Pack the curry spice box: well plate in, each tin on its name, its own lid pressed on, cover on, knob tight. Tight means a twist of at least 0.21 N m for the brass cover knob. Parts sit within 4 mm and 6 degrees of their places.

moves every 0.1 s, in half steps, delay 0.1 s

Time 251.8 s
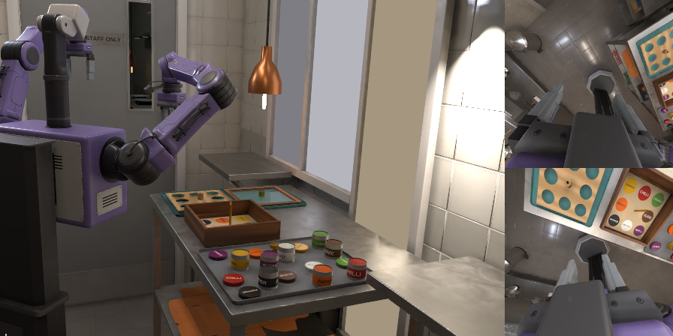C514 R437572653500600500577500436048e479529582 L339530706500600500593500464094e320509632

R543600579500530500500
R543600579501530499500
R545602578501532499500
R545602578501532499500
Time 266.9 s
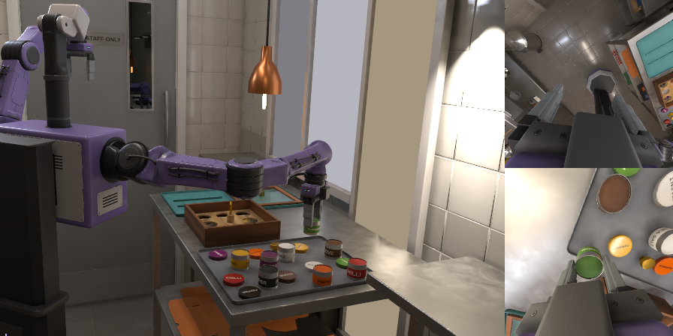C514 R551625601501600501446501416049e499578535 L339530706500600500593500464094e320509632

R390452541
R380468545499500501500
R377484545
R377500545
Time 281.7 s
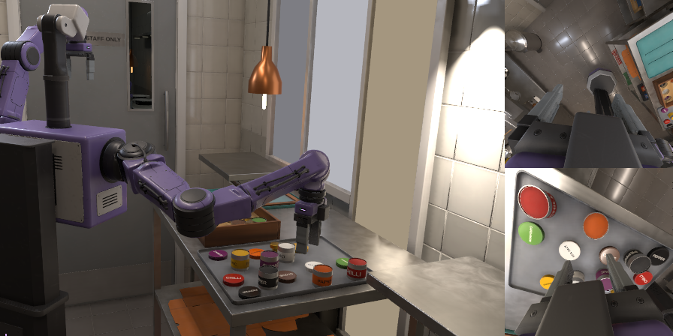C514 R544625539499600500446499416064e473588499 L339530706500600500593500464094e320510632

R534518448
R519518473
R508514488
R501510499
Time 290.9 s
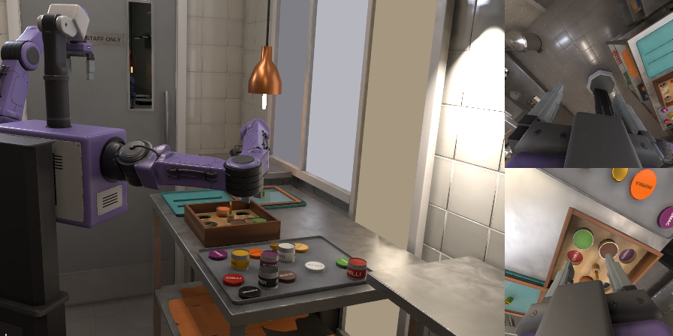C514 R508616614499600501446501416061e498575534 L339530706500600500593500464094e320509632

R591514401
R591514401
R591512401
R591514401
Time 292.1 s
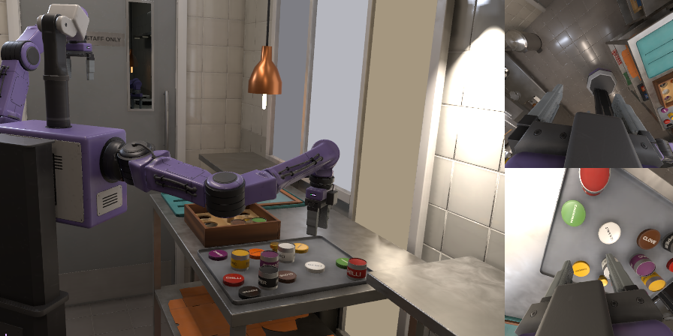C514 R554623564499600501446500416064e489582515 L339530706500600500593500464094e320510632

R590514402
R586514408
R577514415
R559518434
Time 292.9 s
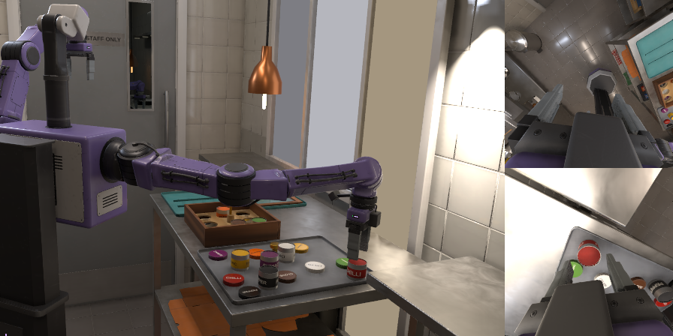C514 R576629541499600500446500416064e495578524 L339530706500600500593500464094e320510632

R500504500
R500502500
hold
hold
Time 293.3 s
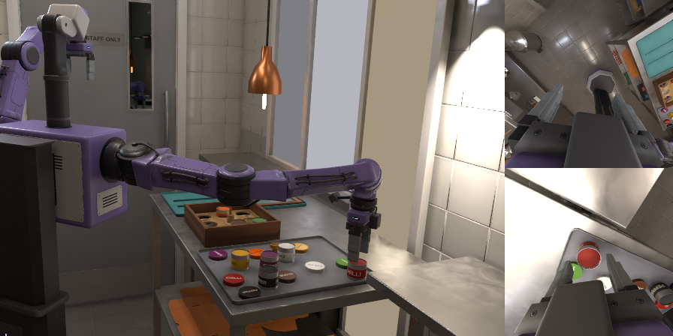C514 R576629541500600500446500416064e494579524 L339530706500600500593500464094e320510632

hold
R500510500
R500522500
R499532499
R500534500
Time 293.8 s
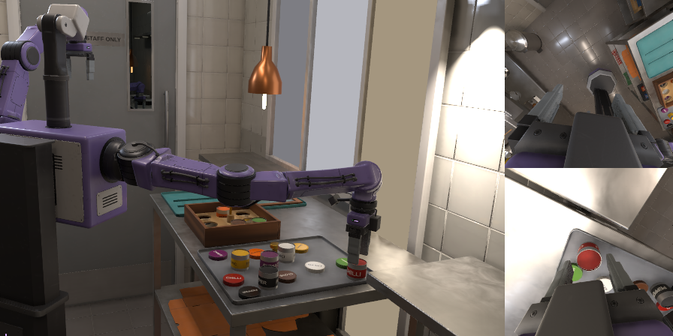C514 R577632541500600500446500416064e495579524 L339530706500600500593500464094e320510632

R500528500
R500520500
R500512500
hold
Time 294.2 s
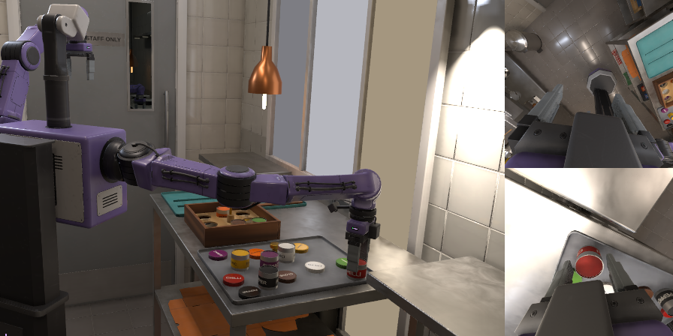C514 R577636541500600500446500416064e494580524 L339530706500600500593500464094e320510632

hold
R500500500499500499476
hold
R499498499
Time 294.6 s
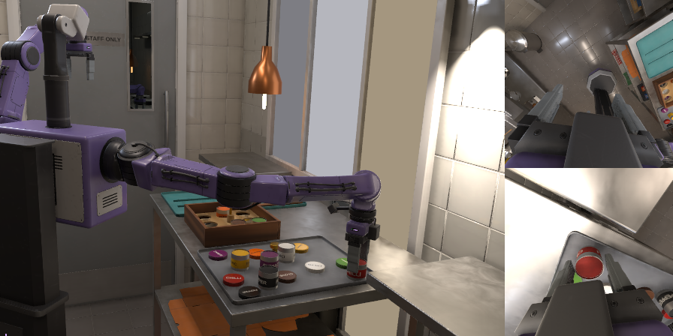C514 R577637541500600500446500416049e494580524 L339530706500600500593500464094e320510632

hold
hold
hold
R495484507
R488468516
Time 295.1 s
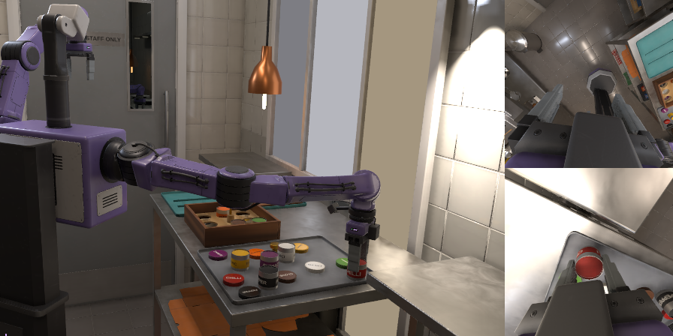C514 R576637540500600500446500416049e494580524 L339530706500600500593500464094e320510632

R471452539
R452448561
R435450584
R425458596501500501500
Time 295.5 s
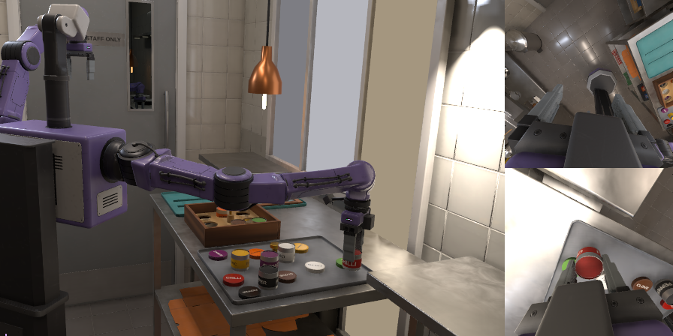C514 R573630546501600499446500416049e492580520 L339530706500600500593500464094e320510632

R419466604
R417474608
R415478610
R415482610
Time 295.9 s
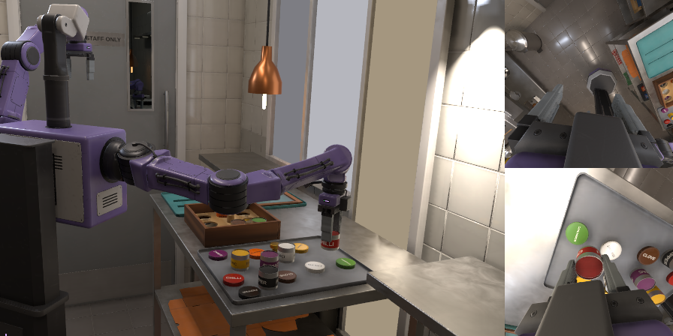C514 R559624563501600500446500416049e490581517 L339530706500600500593500464094e320510632

R415484610
R415486610
R415488610
R415488610
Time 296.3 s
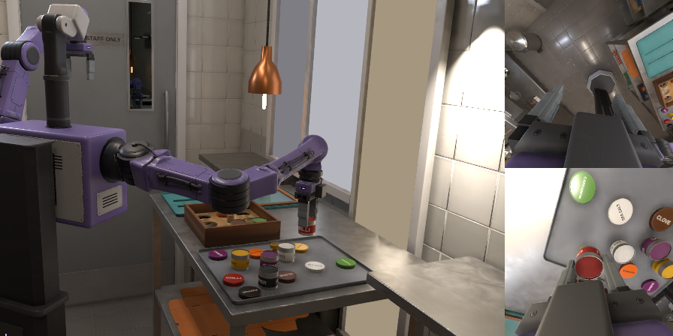C514 R543621584501600500446500416049e492581520 L339530706500600500593500464094e320510632

R415488610
R415490610
R415492610
R415496610
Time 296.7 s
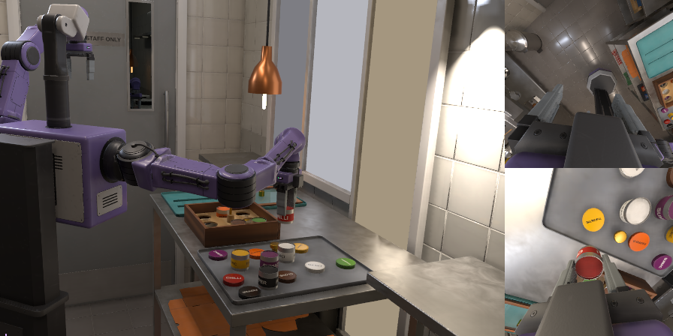C514 R531619600501600500446500416049e495579525 L339530706500600500593500464094e320510632

R415500610
R417506608
R423516603
R431528591
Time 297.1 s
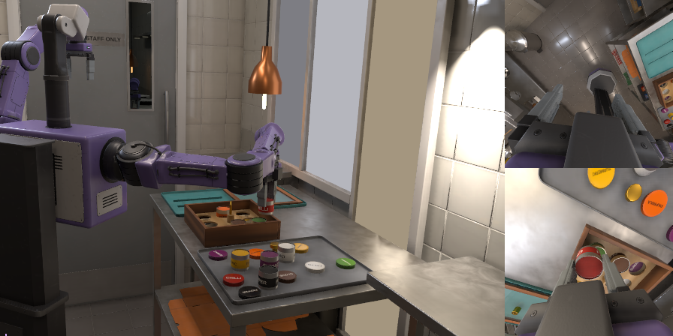C514 R516619619500600500446500416049e499574537 L339530706500600500593500464094e320510632

R451538565
R469542538
R488536516
R497524505
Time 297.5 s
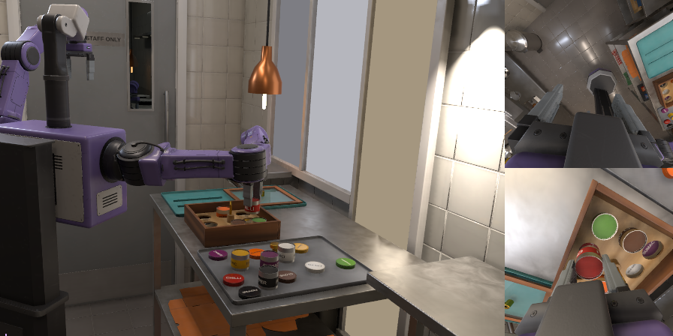C514 R506625631500600500446500416049e501571548 L339530706500600500593500464094e320510632

R501512501
R500506500
hold
hold
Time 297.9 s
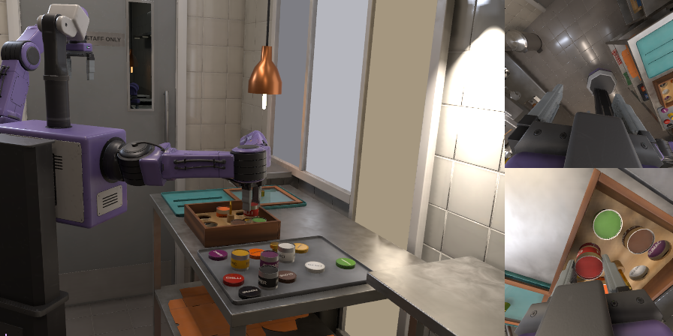C514 R506628632500600500446500416049e501571548 L339530706500600500593500464094e320510632

hold
R500502497
R499506496
R497518497
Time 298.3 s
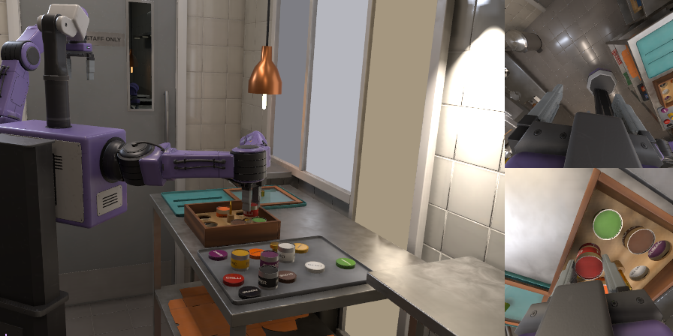C514 R506628632500600500446500416049e501571548 L339530706500600500593500464094e320510632

R499530499
R500534500
R500532500
R500524500
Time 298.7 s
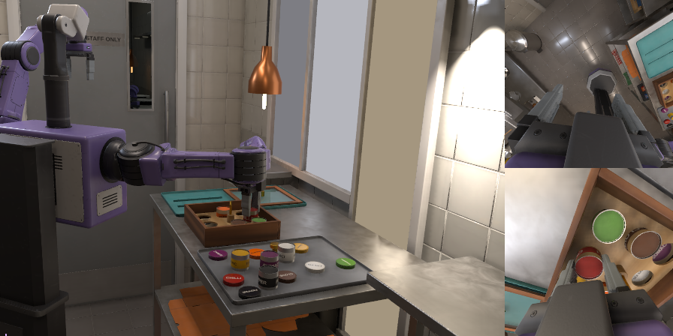C514 R506633631500600500446500416049e501572548 L339530706500600500593500464094e320510632

R500518500
hold
R500504500
hold
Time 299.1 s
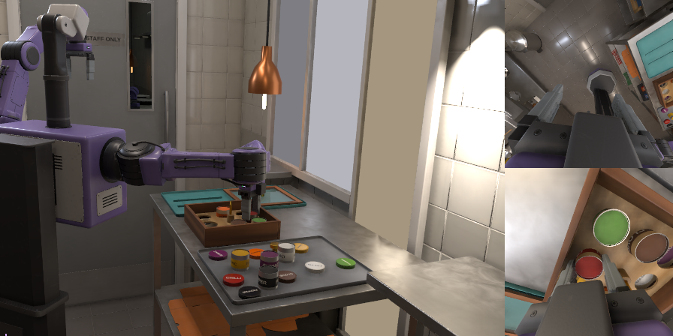C514 R506636631500600500446500416049e501572548 L339530706500600500593500464094e320510632

hold
R500500500
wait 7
R500500500500500500510
R500500500500500500508
hold
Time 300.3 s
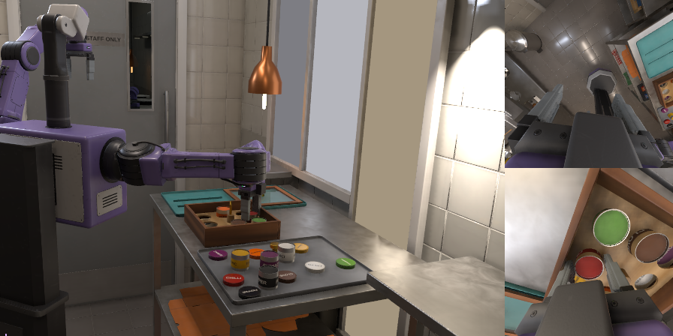C514 R506636631500600500446500416059e501572548 L339530706500600500593500464094e320510632

hold
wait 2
R500486500
R499472499
R499448499
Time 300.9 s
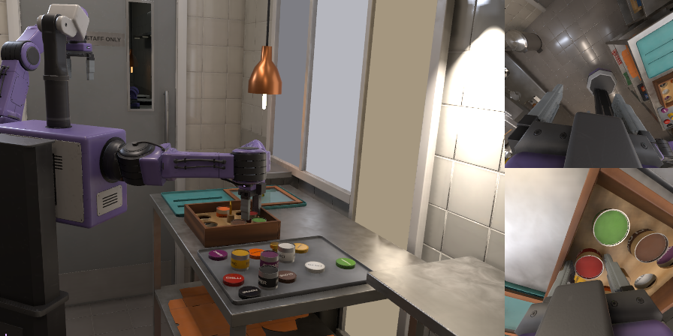C514 R506634631500600500446500416057e501572548 L339530706500600500593500464094e320510632

R499432499
R499420501
R499422501
R500436500
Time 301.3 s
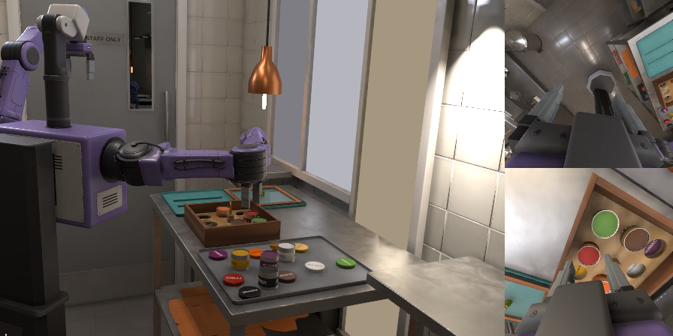C514 R506623631500600500446500416057e501570547 L339530706500600500593500464094e320510632

R500454500
R500474500
R500488500
hold
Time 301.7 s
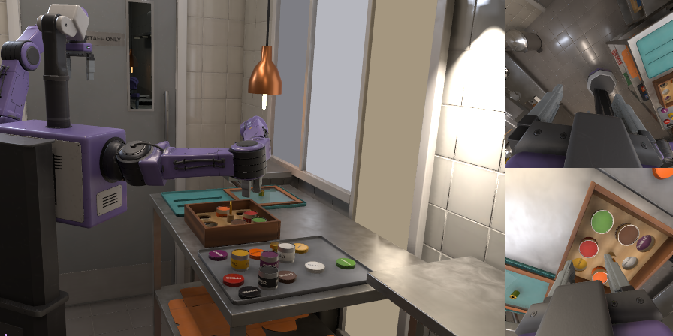C514 R506616631500600500446500416057e501568548 L339530706500600500593500464094e320510632

hold
B500500499
B497500490
B492500473
R500500494 B487501453
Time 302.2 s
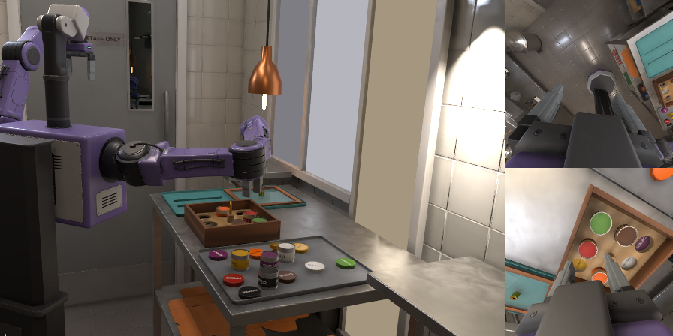C514 R507616629500600500445500417057e501568547 L341530707500600500593500462094e320510632

R502500490503502500500 L503496492 B484501441
L506496492 B483501437
L504498496 B484501443
B488501455
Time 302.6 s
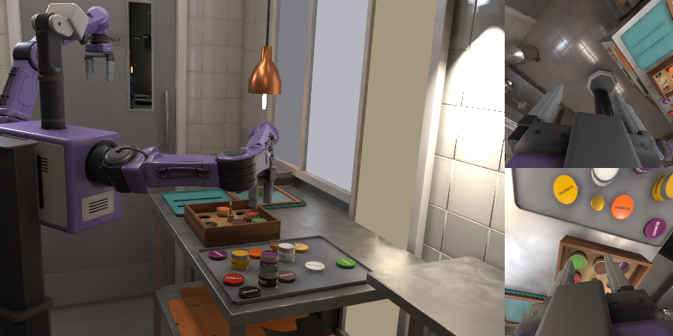C514 R513616597500600501431501427057e494569520 L363530701500600500585500447094e329510633

L495502507 B493500474
R498498507
R499500508 L495502507
hold
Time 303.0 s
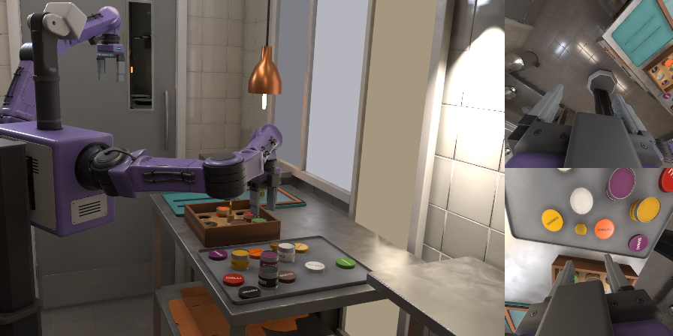C514 R514616585500600501426501432057e488569505 L371530699500600500581500442094e334510633

hold
hold
hold
hold
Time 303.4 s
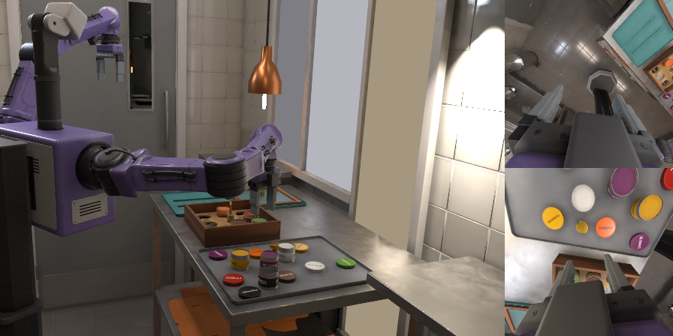C514 R514616586500600501427501432057e489568506 L370530700500600500581500442094e334510632

hold
R511506488500500500507
R524514470
R546526443
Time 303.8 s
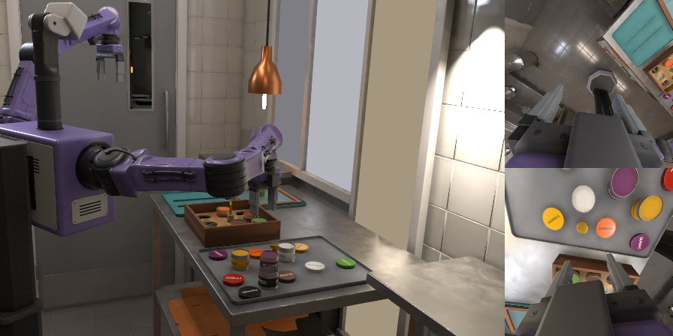C514 R515616585500600501427501432064e489569506 L370530700500600500581500442094e334510632

R560534426
R569542415
R567544416497500500500
R554542434
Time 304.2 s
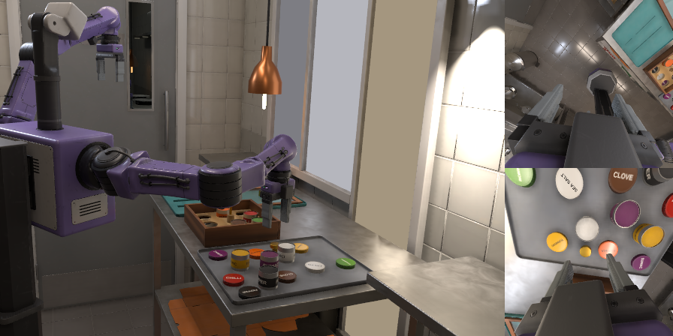C514 R525622573500600501427501432064e486572499 L370530700500600500581500442094e334510632

R537538454
R518528478
R508518491
R501510499
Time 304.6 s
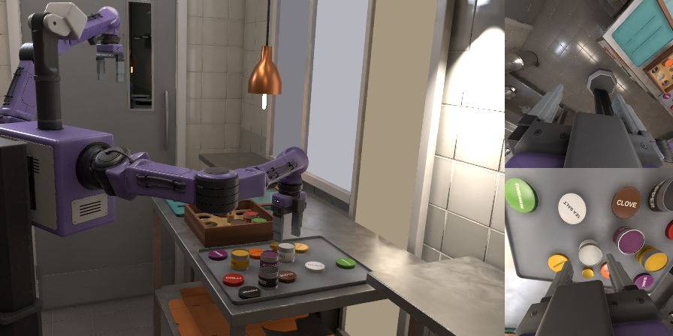C514 R531629565500600500427500432064e484575496 L370530700500600500581500442094e334510632

hold
hold
hold
R499510499
R498520494
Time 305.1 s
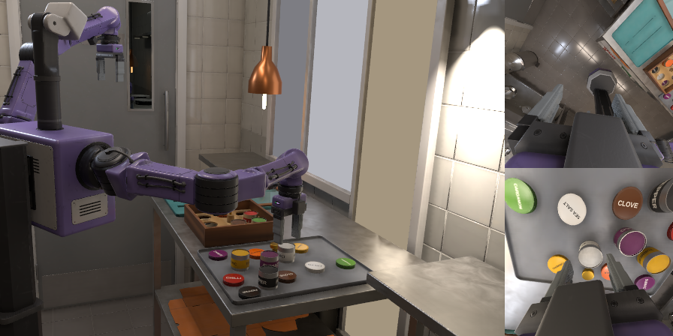C514 R531629565500600500427500432064e484575496 L370530700500600500581500442094e334510632

R498532494
R499534496
R500530497
R500524500
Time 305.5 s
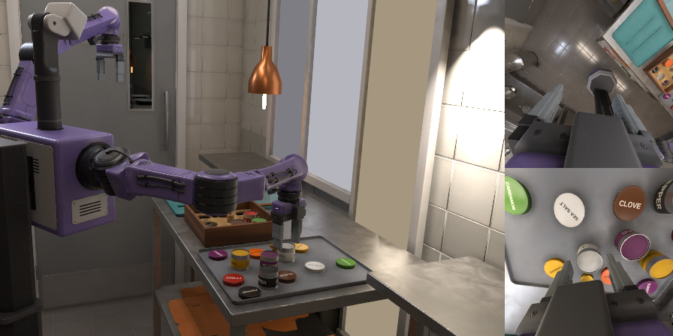C514 R531634565500600500427500432064e484576495 L370530700500600500581500442094e334510632

hold
hold
hold
R500500500501500501476
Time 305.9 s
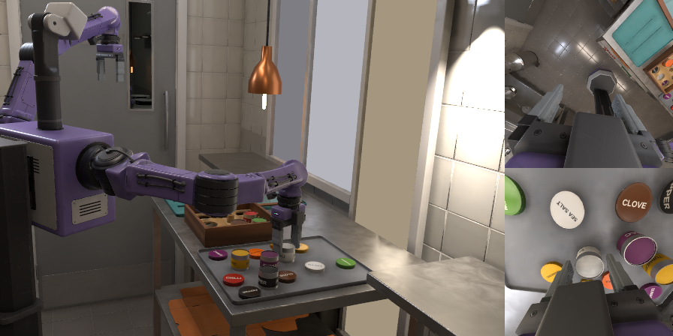C514 R531637565500600500427500432064e484576496 L370530700500600500581500442094e334510632

hold
hold
hold
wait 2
R497482503
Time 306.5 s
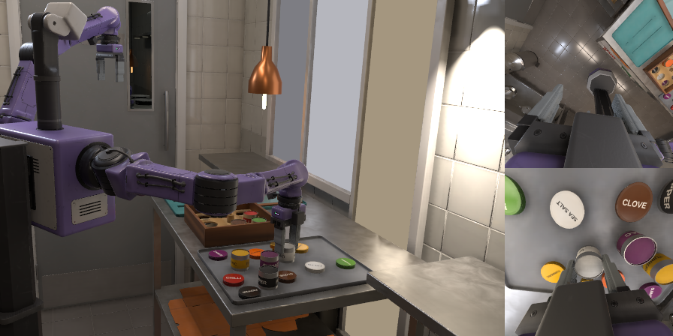C514 R531637565500600500427500432049e484576496 L370530700500600500581500442094e334510632

R491462508
R472438525
R451426544
R427430565499500499500
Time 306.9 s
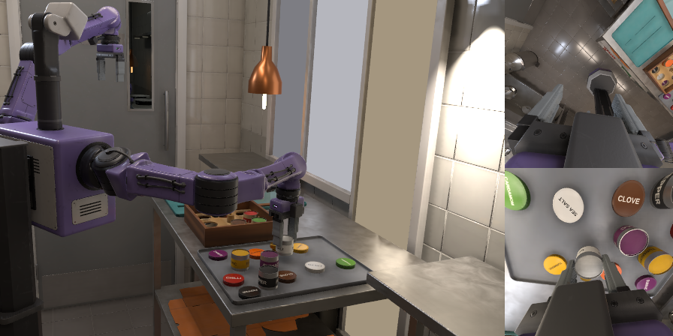C514 R529630567500600501427500432049e484575495 L371530700500600500581500442094e334510632

R413442580
R402460589
R398470593
R396480594
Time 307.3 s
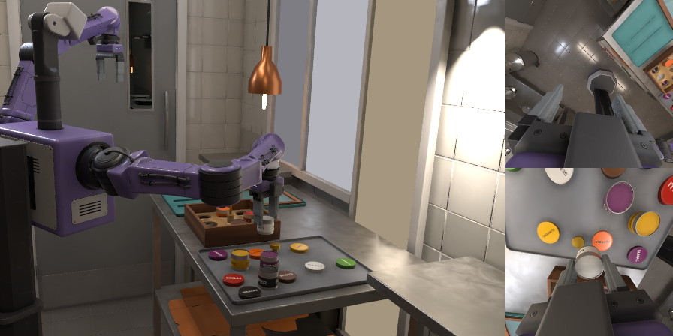C514 R514621580501600500427500432049e487572500 L370530700500600500581500442094e334510632

R396486594
R395492596e522474576
R395496596
R393502597
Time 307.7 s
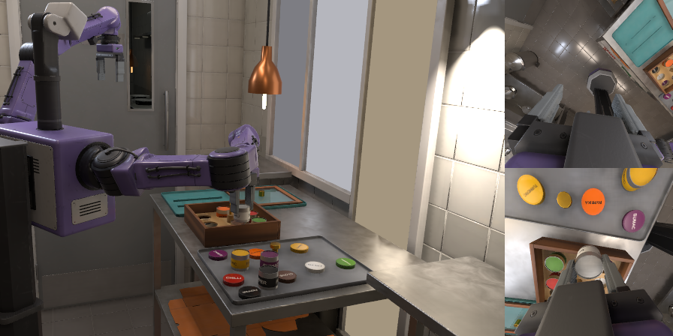C514 R494618599501600499427500432049e491565515 L370530700500600500581500442094e334510632

R396510594
R402522589
R414536578
R438544557
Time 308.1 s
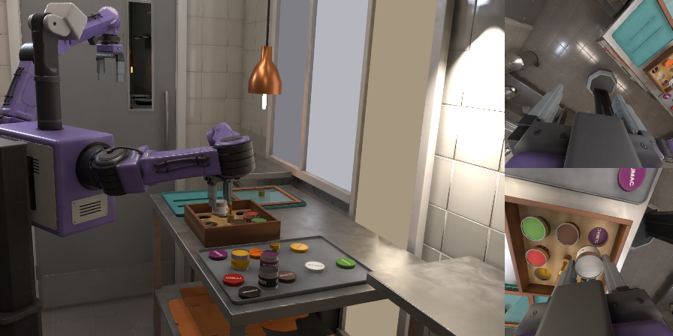C514 R479620612501600499427500432049e493562528 L370530700500600500581500442094e334510632

R464548535
R485538513
R496526504
R500512500
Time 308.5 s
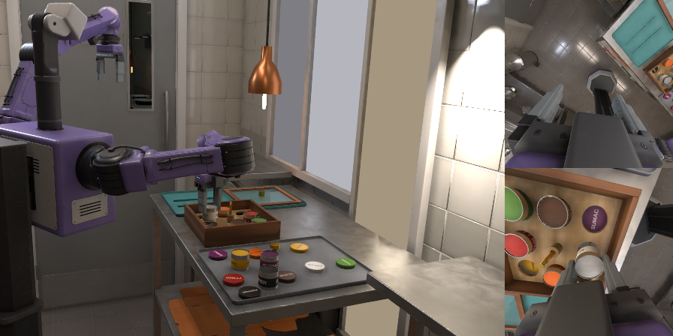C514 R472628618500600500427500432049e493564537 L370530700500600500581500442094e334510632

R500506500
R500502500
hold
hold
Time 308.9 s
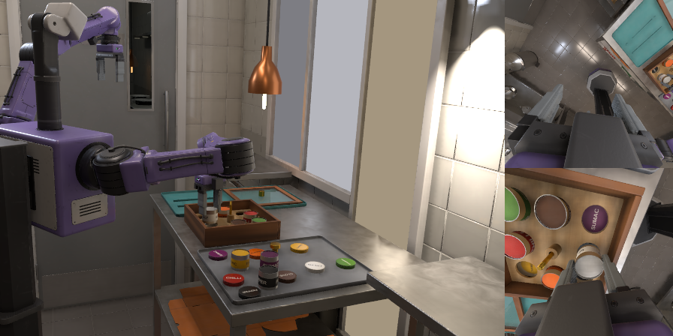C514 R472629618500600500426500432049e493564537 L370530700500600500581500442094e334510632

hold
R500506500
R501512501
R501520501
R500522500
R500524500
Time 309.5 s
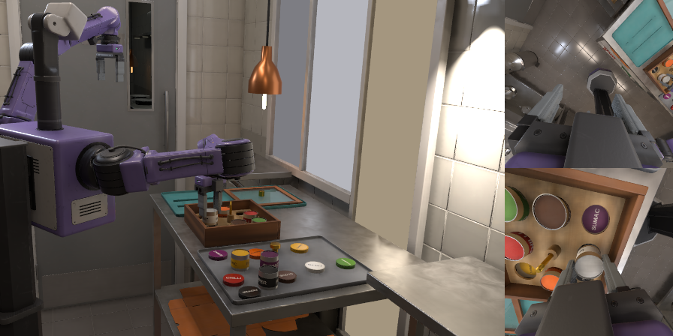C514 R472631618500600500427500432049e493565538 L370530700500600500581500442094e334510632

R499526499
R500522500
R500518500e501512501
R500510500e501510499
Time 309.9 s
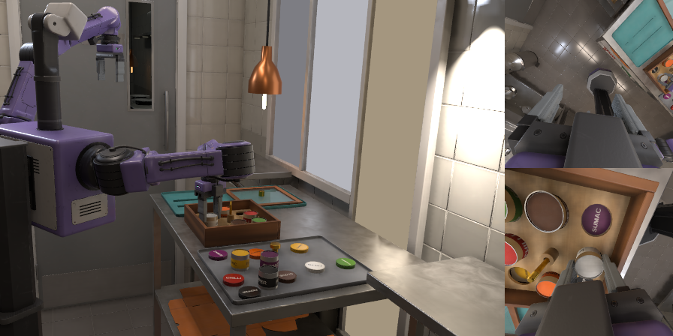C514 R472635618500600500427500432049e493567538 L370530700500600500581500442094e334510632

Re501510499
hold
hold
hold
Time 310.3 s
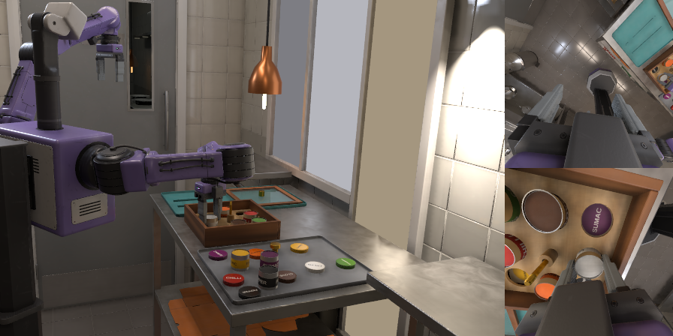C514 R472636618500600500427500432049e493568538 L370530700500600500581500442094e334509632

R500500500
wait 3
R500500500500500500510
R500500500500500500509
hold
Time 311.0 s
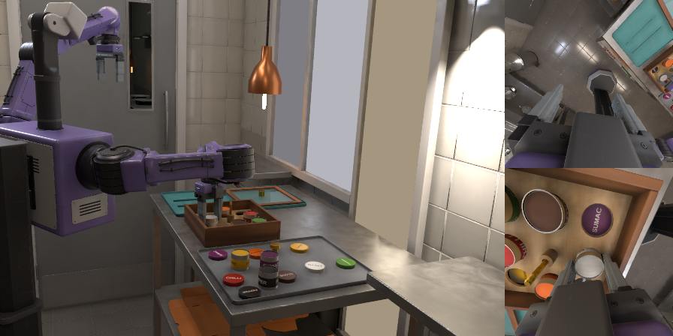C514 R472636618500600500427500432058e493568538 L370530700500600500581500442094e334509632

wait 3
R500482500
R500464497
R505434485
R511418467
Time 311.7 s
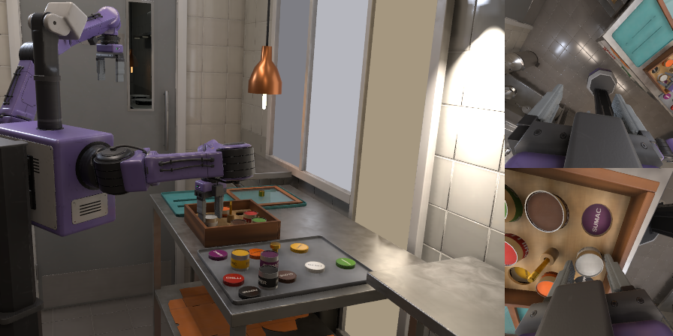C514 R473632618500600500427500432058e493566537 L370530700500600500581500442094e334509632

R524426433
R534450403
R544480381
R549498371499500501506
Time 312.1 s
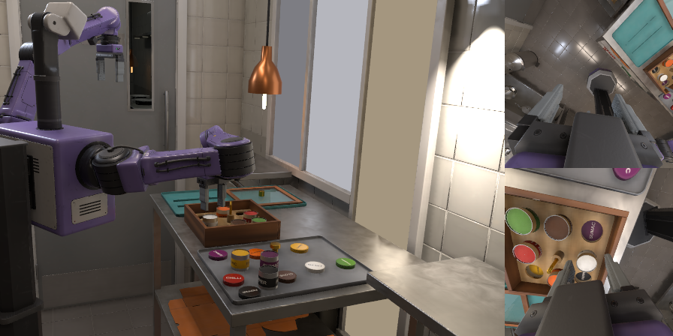C514 R476621609501600500427501432058e493564527 L370530700500600500581500442094e334509632

R559510373
R567514379
R574516384
R574516384
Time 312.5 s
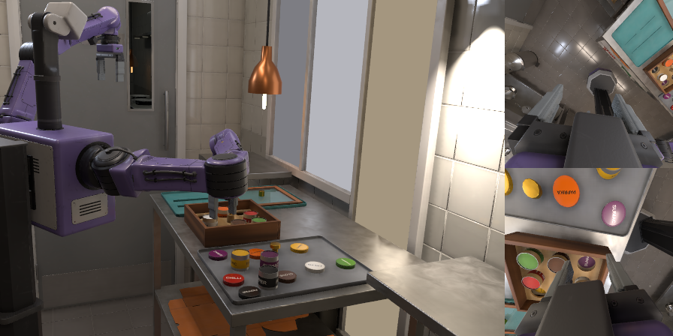C514 R486622588500600501427501432064e488570504 L370530700500600500581500442094e334509632

R567516379
R557516375e430546409
R535516376e422542414
R513518382e417534421
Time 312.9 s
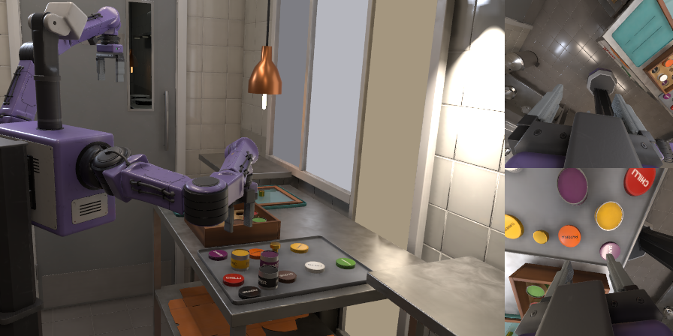C514 R497624568499600501427500432064e478580487 L370530700500600500581500442094e334509632

R496520408
R493522434
R494520466
R498516486
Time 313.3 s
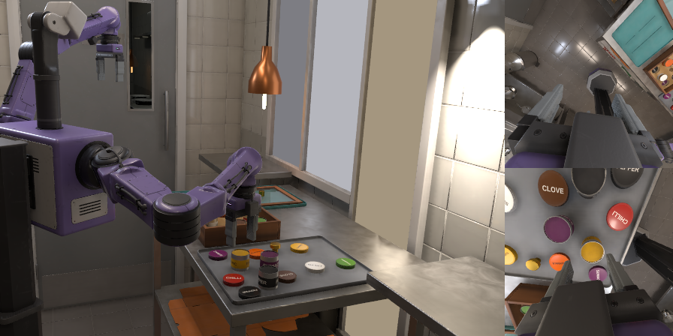C514 R499627551500600501426500432064e465585475 L370530699500600500581500442094e334509632

R499510496
R501506499
hold
hold
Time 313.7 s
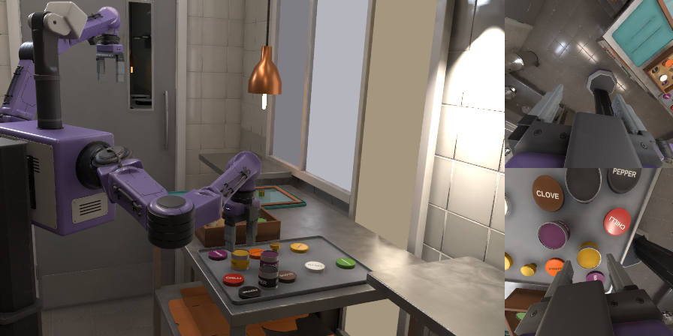C514 R498629549500600500427500432064e463586474 L370530700500600500581500442094e334509632

hold
hold
R500510500
R500520500
R499530499
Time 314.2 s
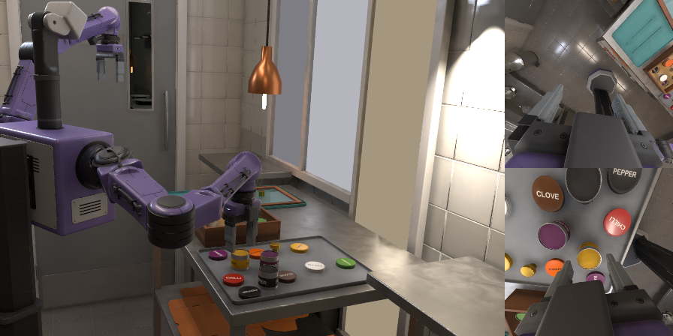C514 R499630549500600500427500432064e463586474 L370530700500600500581500442094e334509632

R500532500
R500530500
R500522500
hold
